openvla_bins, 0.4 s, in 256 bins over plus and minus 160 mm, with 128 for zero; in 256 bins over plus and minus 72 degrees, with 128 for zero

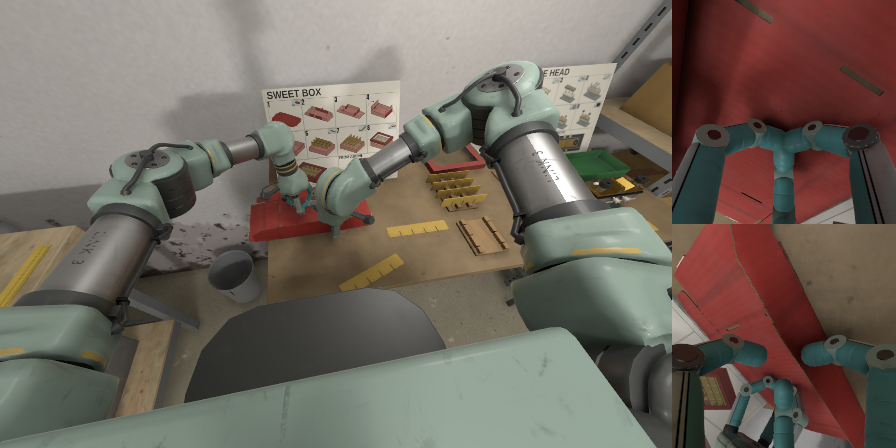R -12 -25 659, -8 16 98, -77 61 -16, 33, tips 0 -25 132, 22 13 133, -21 12 132. L -107 -47 725, 17 67 72, -92 -15 36, 0, tips 0 7 130, 6 -2 131, -5 -3 131. Base. Head -10 53. Camera 1394, 0 -60 -80

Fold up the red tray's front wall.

126 125 140 129 128 128 53 128 128 128 127 127 128 128 128 128 128 128 128 128 128 128 0 128 138 135 140 122 140 116 121 140 128 128 128 128 128
